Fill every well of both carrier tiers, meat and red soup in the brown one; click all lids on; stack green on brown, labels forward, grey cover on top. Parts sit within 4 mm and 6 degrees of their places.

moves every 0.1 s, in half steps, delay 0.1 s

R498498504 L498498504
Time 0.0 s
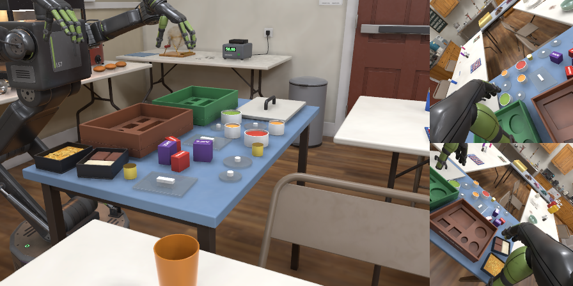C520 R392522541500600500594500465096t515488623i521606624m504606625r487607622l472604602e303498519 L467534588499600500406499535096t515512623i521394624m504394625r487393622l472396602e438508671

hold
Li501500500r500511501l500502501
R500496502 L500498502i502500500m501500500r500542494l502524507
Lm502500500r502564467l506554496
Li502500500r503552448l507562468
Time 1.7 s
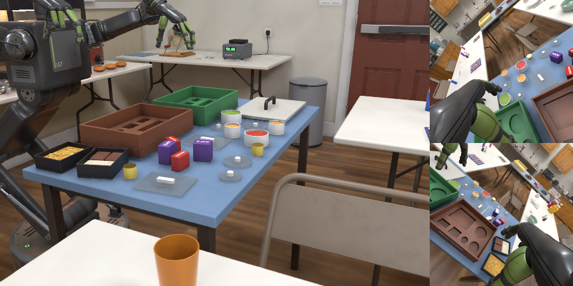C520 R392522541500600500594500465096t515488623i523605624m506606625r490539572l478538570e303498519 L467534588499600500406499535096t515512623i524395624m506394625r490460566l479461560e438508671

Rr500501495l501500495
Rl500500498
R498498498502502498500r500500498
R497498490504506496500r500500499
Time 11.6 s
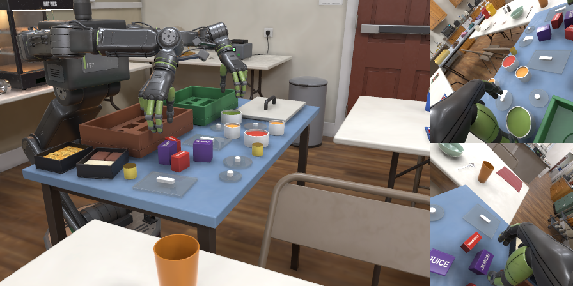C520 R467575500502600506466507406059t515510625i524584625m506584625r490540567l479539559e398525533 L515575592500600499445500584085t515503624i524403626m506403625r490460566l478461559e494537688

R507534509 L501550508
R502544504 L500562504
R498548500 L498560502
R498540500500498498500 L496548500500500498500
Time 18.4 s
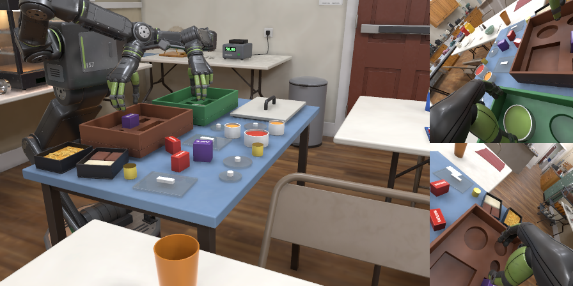C520 R435572545502600505456505410056t515511624i524582625m506582625r490541564l478539557e381497532 L485578601500600500467500594081t515502625i524405625m507405625r490460564l478461559e493539697

R521496377 L551488417500488498500r500500501e511494417
R521502377496500500500 L553496413500486498500
R520508379 L555502413500486498500
R522514382496500502500 L555506413498486498500
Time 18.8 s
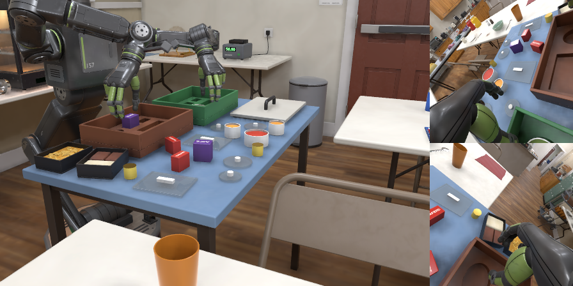C520 R440570515501600503456504410056t515511624i524582625m506582625r490541566l479539559e378501528 L497576582500600501457499590081t515502625i524405625m507405625r490460566l478461559e495537679

R520524383496500502500 L555514415498486498500
R522534388494498499500 L553522419498488498500
R520548402e535566496 L546534428498488498500
R516558419496500500500e540574500 L536540443498490498500
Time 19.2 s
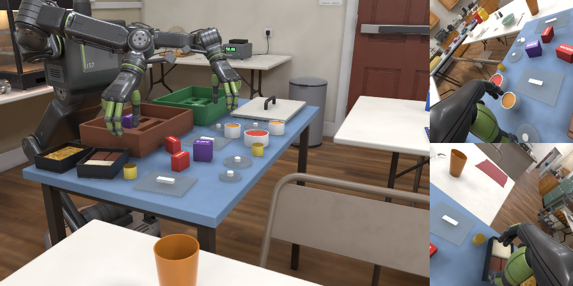C520 R445576489500600502456502410056t515511624i524582625m506582625r490541566l479539559e382510527 L509579563500600501449499586081t515502625i524405625m507405625r490460566l478461559e493538660

R509558451 L524538464498494498500
R506546481 L512532485
R504524498 L504518498
hold
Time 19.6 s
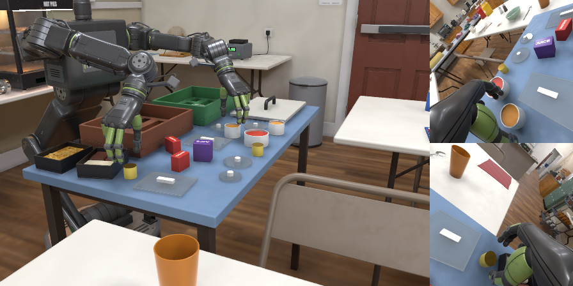C520 R447588476500600501456501410056t515511624i524582625m506582625r490541566l479539559e388521527 L514587553500600501445499583081t515502625i524405625m507405625r490460566l478461559e489541650

hold
hold
L498500502
hold
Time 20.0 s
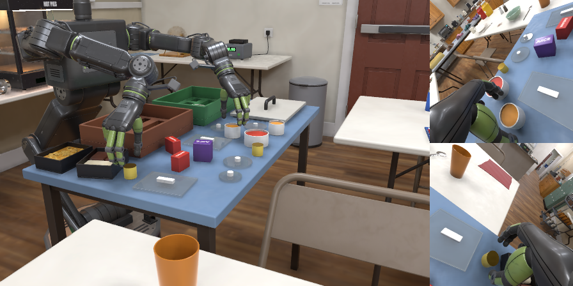C520 R448588476500600500456500410056t515511624i524582625m506582625r490541566l479539559e388522527 L515588554500600500445500583081t515502625i524405625m507405625r490460566l478461559e489541650

R500498504
hold
R500498504
hold
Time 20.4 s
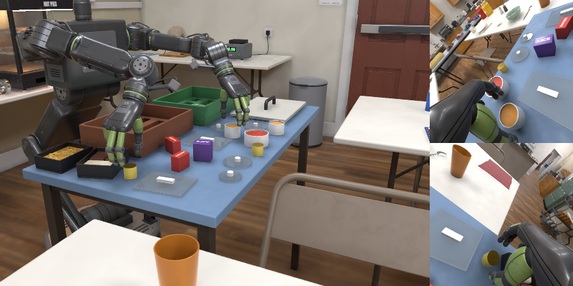C520 R448589477500600500456500410056t515511624i524582625m506582625r490541566l479539559e388522527 L515588554500600500445500583081t515502625i524405625m507405625r490460566l478461559e489541650

hold
R500510502498500500500t500505500i500495500m500495500 L500512502t500495500i500505500m500505500
R502522502 L502526504500498502500t500490500
R502528504t500505500i500495500m500495500 L500530502t500496500i500505500m500505500
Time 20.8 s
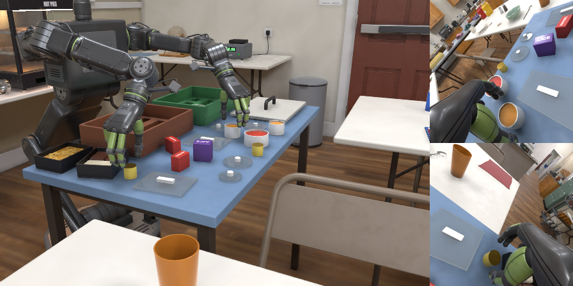C520 R448591477500600500456500410051t515514624i524580625m506580625r490541566l479539559e389523527 L515591554500600500445500583076t515499625i524408625m507408625r490460566l478461559e489542650

R500522504i500499500m500499500 L500524502t500496500i500505500m500505500
R498512502t501511499i500495500m500496499r500500498l500500499 L498514502i500502500m500501500
Rt501504500i500498500m500498500r500499500l500499500 Lt500489500i499505500m500505499r500500498l501500499
Rt501512498i499493499m500493499r500500498l500500498 Lt500497500i500502500m500502500r501500500l501500500
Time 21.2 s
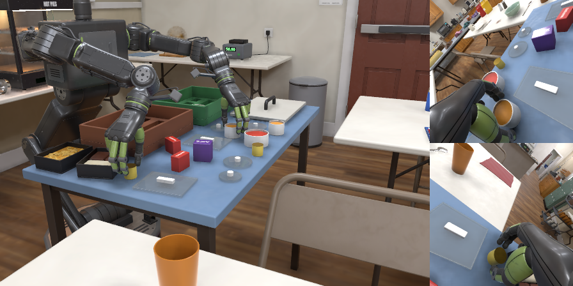C520 R448595477500600500456500410043t515519624i524577625m506576625r490541565l479539559e390526527 L515595554499600500444499583066t515494625i524413625m507413625r490460566l478461559e489545650

Rt500495501i500501500m500501501r500500501l500500501 Lt500488499i500508500m500508499r500500498l500500499
Rr500500501 Lt500504500i501500500m500499500r500500501l500500501
Li500499500
hold
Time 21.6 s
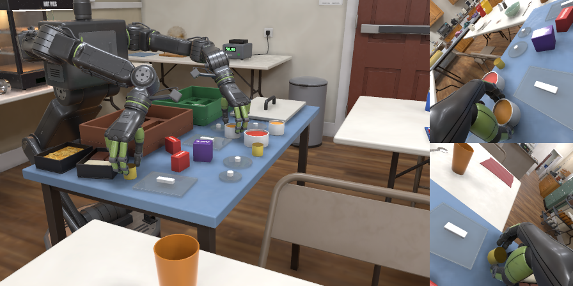C520 R448595477500600500456500410040t515519624i524575625m506575625r490540566l478539560e390526527 L515595554500600500444500583055t515487625i524417625m507417625r490460565l479461559e489545650

L500498504
Li500499500
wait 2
Rt500506500i500496500m500495500 Lt500496500i500505500m500505501
hold
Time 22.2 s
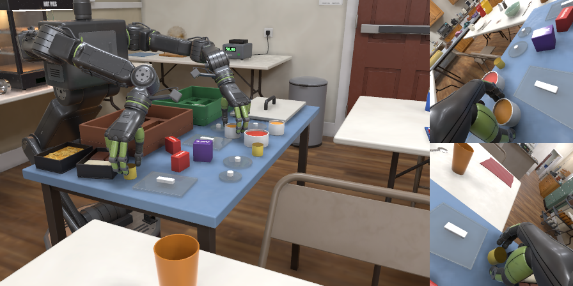C520 R448595477500600500456500410042t515518625i524575625m506575625r490540566l478539560e390526527 L515595554500600500444500583063t515492625i524415625m507414625r490460566l479461560e489545650

Rt500506500i500496500m500495500 Li500505500m500505500
Rt500505500i500496500m500495500 Lt500496500i500505500m500506500
Rt500505500i500496500m500495500 Li500505500m500506500
Rt500505500i500496500m500494500 Lt500496500i500505500m500505500
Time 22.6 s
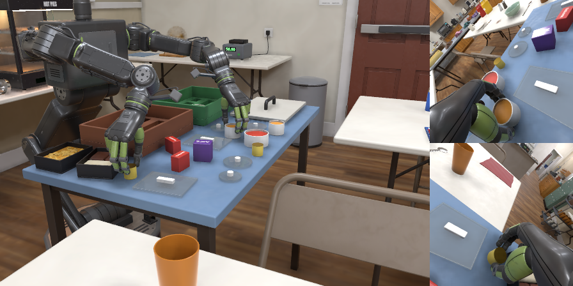C520 R448595477500600500456500410030t515525625i524571625m506570626r490540566l478539560e390526527 L515595554499600500444500583053t515488625i524420625m507420625r490460566l479461560e489545650

Rt500500499i500496500m500500499 Lt500496500i500505500m500506500
Ri500496500m500500499 Lt500499500i500501500m500501500
Rt500502499i500501500m500498499 Lt500492499i499504500m500504499r500500499l500500499
Rt500511498i500498499m500494499r500500499l500500499 Lt501483498i499507499m500507498r500500497l500500497
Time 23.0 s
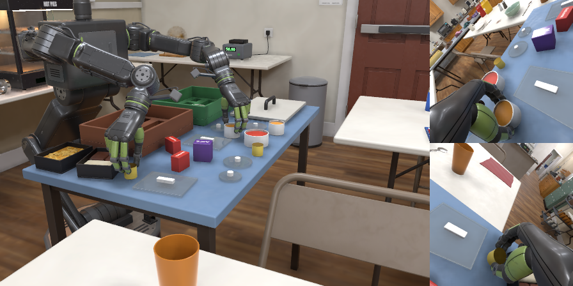C520 R448595477500600500456500410028t515524624i524566625m506568625r490540566l478539560e390526527 L515595554500600500444500583047t515487625i524424626m507425626r490460566l479461560e489545650

Rt501517497i499495499m500492498r500500497l501500497 Lt501478496i499509498m499509497l501500497
Rt501517496i499493498m500491497 Lt501480496i499509498r500500497
R498486504t501515496r500500497l501501497 L498486502t501478496i499512498m500512497r500500497l501499497
R497466506t501515496r500500497l501501497 L496464504m500512497
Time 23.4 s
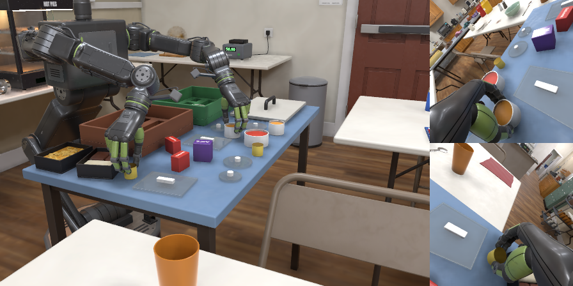C520 R448595477500600500456500410025t516527624i524567625m507568626r490540564l479539557e390526527 L515595554499600500444500583045t515485624i524424625m506425625r490460563l479461557e489545650

R494440517500494500500m499490497 L485438512500502500500r500500497
R488420539500484500500t501516496r500500497l500500498 L469418527500504500500r500500497l500500498
R480416562500472500500t501517495i499493498m499490496r500501497l500500498 L450414541500504500500
R471428583502460502500t501518495i499492498m500489496l500500498 L430426555500506500500r500499497l500500498
